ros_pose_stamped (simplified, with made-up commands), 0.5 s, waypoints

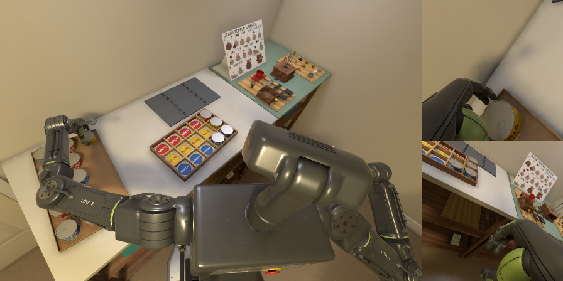R 276 -398 145, 7 5 -100, 92 38 8, 28, tips 15 25 124, 24 68 125, 6 69 125, -10 40 66, -22 39 59. L 520 625 45, -2 -1 -100, -97 -25 2, 74, tips 15 -2 125, 24 -91 126, 6 -91 126, -10 -40 66, -21 -39 59. Base. Camera -90 165 851, 59 -14 -80, -7 -99 12
right_pose: {position: {x: 0.2763, y: -0.3977, z: 0.1452}, orientation: {x: 0.557, y: 0.830, z: 0.040, w: 0.016}}
right_gripper: {position: 0.0283}
right_thumb: {thumb_x: 0.0153, thumb_y: 0.0252, thumb_z: 0.1242}
right_index: {index_x: 0.0237, index_y: 0.0683, index_z: 0.1254}
right_middle: {middle_x: 0.0059, middle_y: 0.0687, middle_z: 0.1248}
right_ring: {ring_x: -0.0097, ring_y: 0.0404, ring_z: 0.0658}
right_little: {little_x: -0.0217, little_y: 0.0392, little_z: 0.0595}
left_pose: {position: {x: 0.5200, y: 0.6250, z: 0.0446}, orientation: {x: 0.791, y: -0.611, z: -0.005, w: 0.007}}
left_gripper: {position: 0.0742}
left_thumb: {thumb_x: 0.0150, thumb_y: -0.0019, thumb_z: 0.1247}
left_index: {index_x: 0.0240, index_y: -0.0914, index_z: 0.1256}
left_middle: {middle_x: 0.0063, middle_y: -0.0909, middle_z: 0.1256}
left_ring: {ring_x: -0.0097, ring_y: -0.0401, ring_z: 0.0659}
left_little: {little_x: -0.0211, little_y: -0.0395, little_z: 0.0593}
base: {forward: 0.0000, left: 0.0000, turn_left: 0.000}

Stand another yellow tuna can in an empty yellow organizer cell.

right_pose: {position: {x: 0.2761, y: -0.3978, z: 0.1452}, orientation: {x: 0.557, y: 0.830, z: 0.041, w: 0.015}}
right_gripper: {position: 0.0284}
right_thumb: {thumb_x: 0.0150, thumb_y: 0.0249, thumb_z: 0.1239}
right_index: {index_x: 0.0238, index_y: 0.0687, index_z: 0.1251}
right_middle: {middle_x: 0.0059, middle_y: 0.0688, middle_z: 0.1248}
right_ring: {ring_x: -0.0098, ring_y: 0.0401, ring_z: 0.0654}
right_little: {little_x: -0.0216, little_y: 0.0393, little_z: 0.0595}
left_pose: {position: {x: 0.5199, y: 0.6249, z: 0.0406}, orientation: {x: 0.792, y: -0.611, z: -0.005, w: 0.007}}
left_gripper: {position: 0.0595}
left_thumb: {thumb_x: 0.0150, thumb_y: -0.0068, thumb_z: 0.1247}
left_index: {index_x: 0.0240, index_y: -0.0812, index_z: 0.1256}
left_middle: {middle_x: 0.0063, middle_y: -0.0841, middle_z: 0.1246}
left_ring: {ring_x: -0.0098, ring_y: -0.0401, ring_z: 0.0654}
left_little: {little_x: -0.0209, little_y: -0.0395, little_z: 0.0595}
base: {forward: 0.0002, left: 0.0000, turn_left: 0.000}
